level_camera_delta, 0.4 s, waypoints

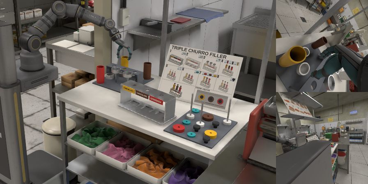R -62 761 2207, -5 99 -13, 93 0 -38, 60, tips 13 3 105, 18 75 105, 3 76 105. Base. Camera 890, 1 41 91, 100 -3 0

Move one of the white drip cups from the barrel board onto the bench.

R496582496497499500500t500500500i500501501m500500500 B500500500
